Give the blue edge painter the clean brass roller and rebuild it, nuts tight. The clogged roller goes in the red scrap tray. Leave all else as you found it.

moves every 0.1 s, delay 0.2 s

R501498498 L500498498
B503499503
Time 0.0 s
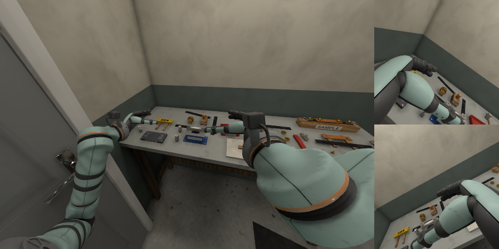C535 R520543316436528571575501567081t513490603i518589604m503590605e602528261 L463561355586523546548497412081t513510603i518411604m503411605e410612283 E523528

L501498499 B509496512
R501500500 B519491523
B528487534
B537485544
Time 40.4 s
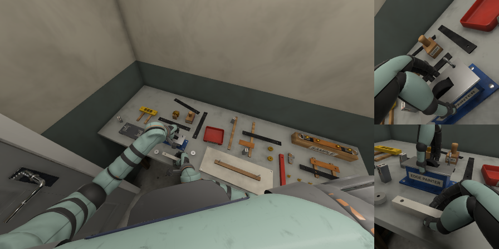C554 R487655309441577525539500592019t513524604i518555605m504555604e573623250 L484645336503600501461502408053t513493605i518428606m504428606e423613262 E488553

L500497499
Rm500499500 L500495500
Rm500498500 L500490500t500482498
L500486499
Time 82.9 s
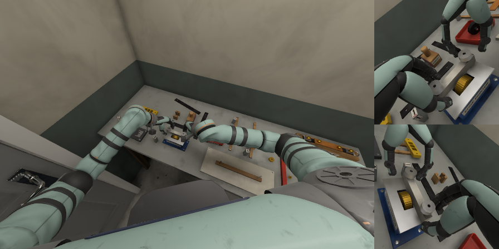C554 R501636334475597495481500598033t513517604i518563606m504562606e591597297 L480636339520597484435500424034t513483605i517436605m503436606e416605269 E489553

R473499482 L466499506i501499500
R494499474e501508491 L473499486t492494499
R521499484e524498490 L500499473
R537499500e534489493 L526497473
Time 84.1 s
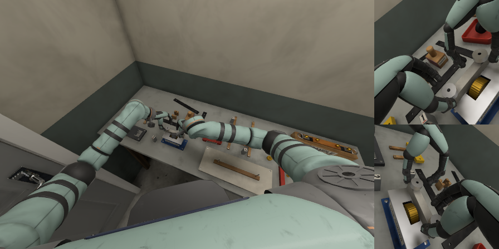C554 R491636336475597495481500598034t512516604i518562606m504562606e579599301 L473636348520597483435500424034t514486605i518439605m504438605e414601275 E488553

R531499501 L525498478
Rm499496498 L515498485i501511499
Ri499495499m500499499 L504498492i501504499m501509498
Ri500499500 Li500501500m501508499
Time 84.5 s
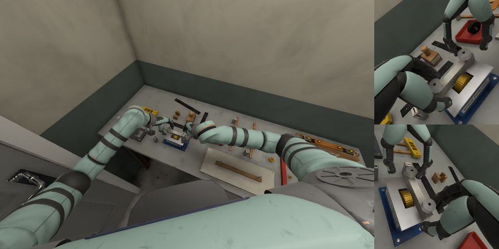C555 R502636331475597495481500598034t513517604i518565606m504563606e591597295 L478636337520597484436500424037t512483604i517436606m502431606e413605266 E489553

R496499501 Lm500502500
hold
R497499509 L504500507i500499500
R494499522i501503500 L514499517
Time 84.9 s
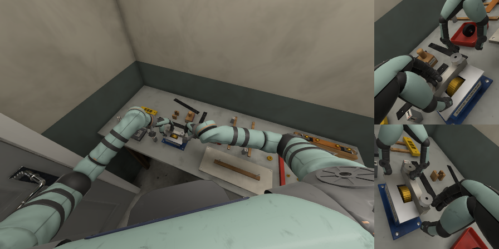C554 R502636333475597495482500598031t513517604i517560605m504561605e590597298 L478636338520597484435500424032t513483604i518439605m504438605e412605269 E488553

R484499521 L507498525
R469498506 L486498528500500500500e507490516
R470498487 L473498514m500499500
R485499473i500499500 L470498493t492493499
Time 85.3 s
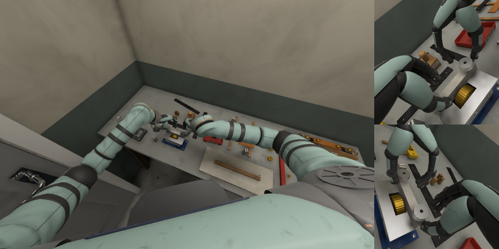C554 R498636339475597495481500598032t513517604i518562605m504561605e586596300 L481636344519597483435500424032t513483605i517438605m503439605e417603274 E488553

R508499476e513504490 L486499477t496494499
R531498492e532492492 L513499470t499498500
R533499509e528487498 L530498481i501503500
R518499522m499493499e509487507 L534499501i501512500
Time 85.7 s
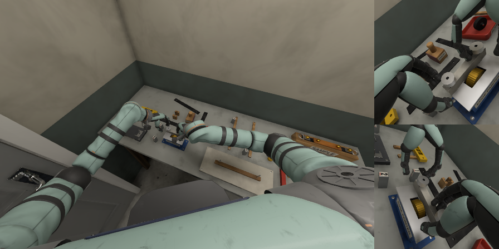C554 R493636332475597495481500598034t513517604i518562605m504564605e583600299 L472636343520597483435500424034t512483604i517436605m503438605e413603271 E488553

R494498520i499497500m499498500 L516498517i501506500m501506499
R470498506 L487498526i500501500
R467499489 L470499516m500501500
R483499475 L467499495
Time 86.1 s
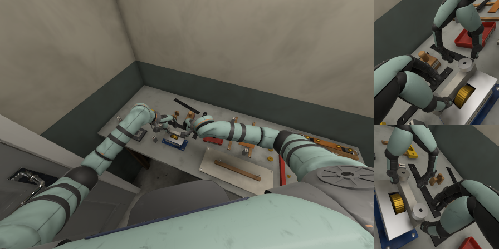C554 R498636339474597495481500598032t513517604i518562605m504561605e586596301 L481636344519597483435500424032t512483605i517439605m503438605e416603274 E488553

R508500478 L485499479t495494499
R531499492e532492492 L514498471t499498500
R534498508 L531498481
R519498521m500494499 L534499500t500501500i502511499
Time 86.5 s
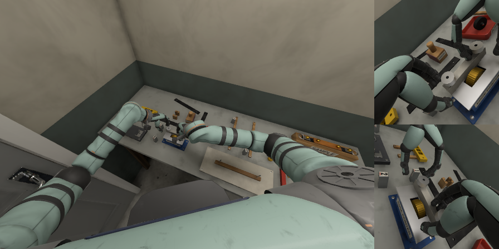C554 R494636332475597495481500598033t513517604i518561605m503564606e584600298 L473636343520597483435500424033t513483605i517437606m503439605e413603270 E488553

R494498520 L517498516
R469498506m501500500 L487498526i500501500
R467499490 L469499517e495494505
R482499475m500501500 L467499496
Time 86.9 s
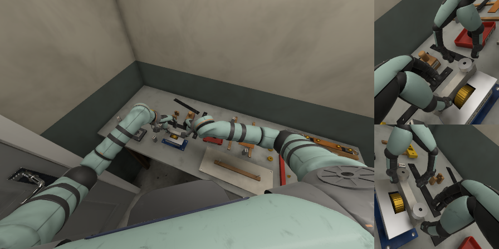C554 R498636339474596495481500598032t513517604i518562606m503561605e586596301 L481636344519597483435500424032t512483605i517439605m503438605e415603274 E488553

R508499477 L486500478t496494499
R532499491e532491491 L515498470t499498500
R534499509 L531497481t500499500
R518499522m499493498 L534498500i503511499
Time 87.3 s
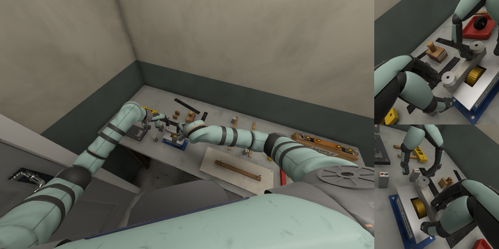C554 R494636331475597495481500598033t513517604i518561606m504564606e584600298 L473636343520597483435500424034t512484605i517437606m503438605e414603270 E488553

R494498520m500498499 L517498517
R469498506m500499500 L487499527i500501500
R467499490 L470500516
R483499475 L466499495
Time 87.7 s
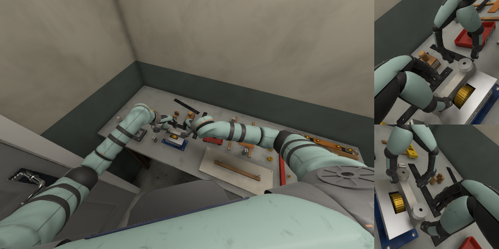C554 R498636339474597495481500598032t513517604i518562606m503561605e586596301 L481636344519597483435500424032t512483604i518439605m503438605e416603274 E488553

R508499477e513504491 L485499479t494494499
R531498492e532492493 L515498470t499498500
R534499509e528486498 L531498481
R519498522m499494499 L534499500i503511500
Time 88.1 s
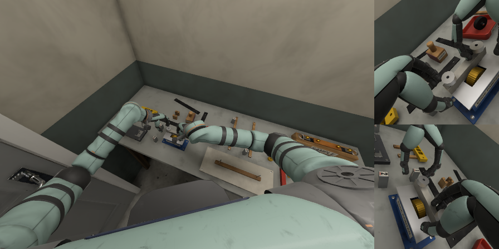C554 R494636332475597495481500598033t513517604i518561606m504563606e584599299 L473636343520597483435500424033t513484605i517437605m503438605e413603270 E488553

R494497520 L517498516
R469499505 L487498526i500501500
R467499489 L469499517
R482499475m500501500 L466499496e484502489
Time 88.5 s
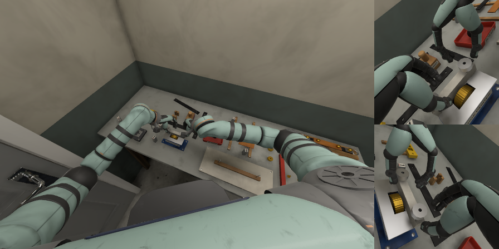C554 R498636339474596495481500598032t513517604i518562606m503561605e586595301 L481636344519597483435500424032t512483605i518439606m503438605e416603274 E488553

R508500478 L485499479t494495499e487509481
R532499492 L515498470t499498500
R535498500e531487495 L527498474
R523498499m499494499 L520498483t501500500i503511500
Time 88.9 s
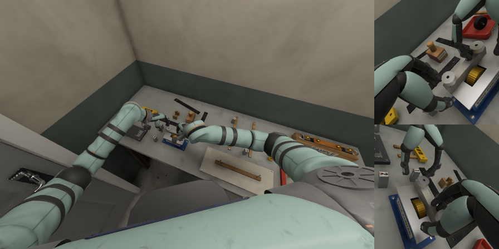C554 R494636331475597495481500598033t513517604i518561606m504564606e584599299 L472636343520597483435500424033t513483605i517437606m503438605e414603270 E488553

Ri499494499 Li501509499m502509499
Rm500499500 Li501502499m501509498
Ri500499500 Lm501504499
Li500498500m500501499
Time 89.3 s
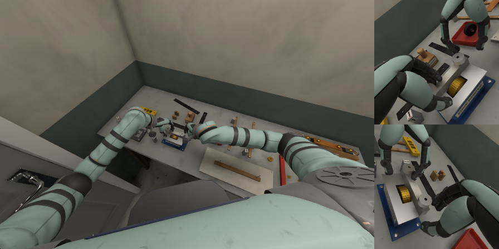C554 R501636332474597495481500598032t513517604i518562606m503562605e590596297 L477636337519597484435500424033t513483605i518439606m503436606e412606267 E488553

R498500504i501501500 L500500503
R496500515i501503500 L509500512
R490499524i501504500 L513499522m499501500
R476498514i500502500 L497498527
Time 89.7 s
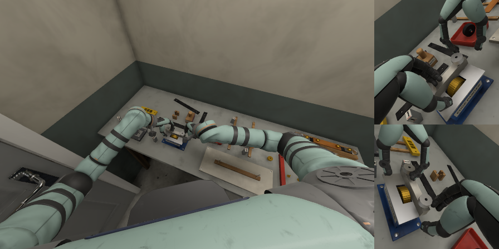C554 R502636333475597495482500598030t513517604i517559605m503561605e591596298 L478636338520597483435500424032t513483605i518439605m504439605e413606269 E488553

R467498497 L477498523m500500501
R477498479i500499500e481510499 L470498504m500499500
R495499472t507507500e501508492 L475498484t492492499m500499500
R519499483t502503500 L499499473t497497499
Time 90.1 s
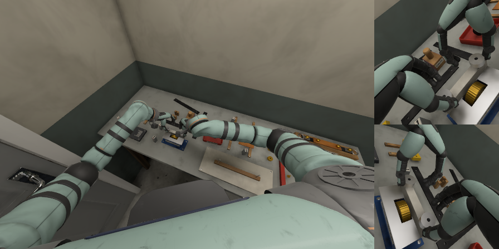C554 R492636338475597495481500598038t507511604i518562605m503561605e581597302 L477636348519597483435499424039t519490605i518438605m503439605e416602275 E488553

R535498500t500501500 L524498473t499499500
R527499516 L533499490i501508500
R507498524t499499500m500496499 L529499509i501511500
R482497514i499498500 L503498522t501500500i500504500m501504500
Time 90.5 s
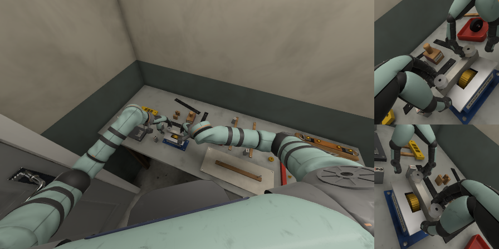C554 R500636332475597495481500598035t514518604i519566606m504565606e590597297 L476636340520597484436501423038t512483604i517430605m502434605e414604268 E488553

R465499497m500499500e468507510 L477499524i501500500m500501500
R474499481m500501500 L467499506i500499500e489498497
R493499474t508504501m500501500 L471498487t492494499e483506483
R519499484t503502500 L498499474t496496499
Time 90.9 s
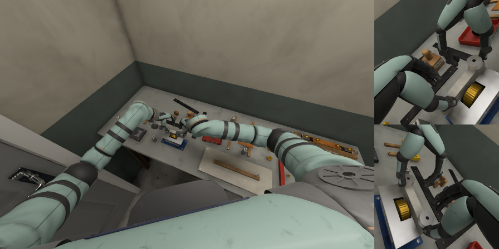C554 R492636338474596495481500598035t506514604i518561605m504561605e580597303 L477636348519597483435499424037t521489605i518440605m503439605e414602276 E488553

R536499499500499500500t501501500 L524498472500499500500t499499500
R530500511500493500500m499495499 L532498485500493500500
R513498514500486500500t499500500m499495499 L526499499499487500500i503512499
R497496508500482500500m500498500 L509498505500483500500m502506499
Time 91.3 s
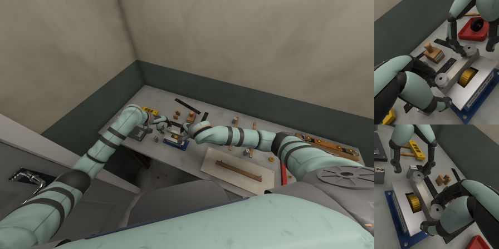C554 R500636331475597495480500598036t513517604i519565606m504565606e591597297 L476636339521597484436501423039t513483604i515428606m502435606e415605267 E488553

R487498502500482500500 L493499508500482500500i500501500m501502500
R485499500500482500500 L487500508500482500500
R488499499500483500500m500501500e499485512 L489499505500484500500i500499500
R495499498500490500500 L495498501500490500500i500499500
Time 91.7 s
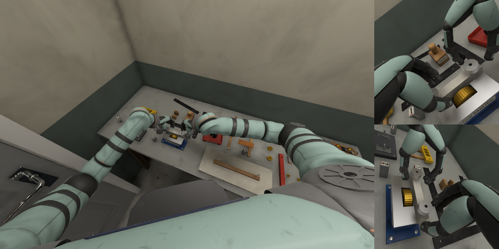C554 R497636337477597489457500590032t513517604i517561605m504561605e590589304 L478636343523597489457500410031t513483605i518440605m503439605e415608268 E488553

hold
hold
R501498498
hold
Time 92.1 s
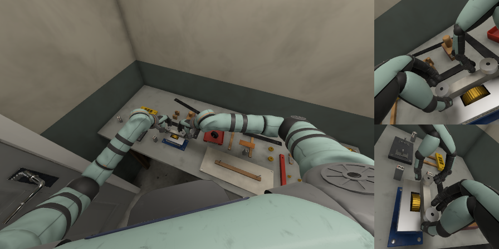C554 R496636336479597485443500582032t513517604i517561605m504562605e591585306 L477636344525596492472500404032t513483605i518439605m504439605e418609265 E488553

hold
L499500500
R498498499
R499498499 L500499499
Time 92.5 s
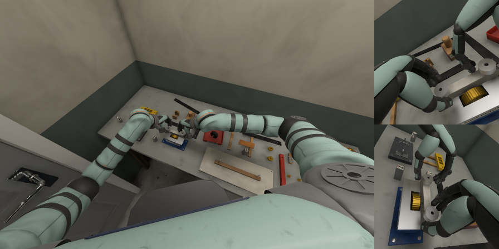C554 R496636336479597485443500582032t513517604i517561605m504562605e591585307 L477636344525597492471500404032t513483605i518438605m504439605e418609265 E488553

hold
hold
hold
Rt500505500i500495500m500495500 L499498499t500495500i500505500m500505500
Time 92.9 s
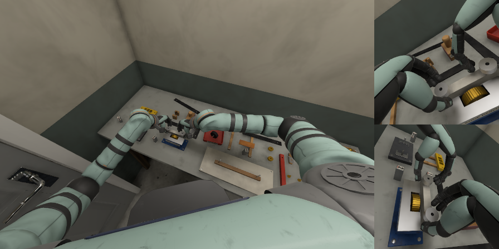C554 R495636336479597485443500582032t513517604i517561605m504562605e590585307 L477636344525597492471500404032t513483605i518438605m504439605e418609265 E488553

L499497499
Ri500495500m500495500 L500498499t500495500m500505500
Rt500504500i500495500m500495500 Lt500495500i500505500m500505500
Rt500499500i500495500m500495500 Lt500495500i500505500m500505500
R500499499500501500500i500495500m500495500 L500499499500501500500t500501500i500505500m500505500
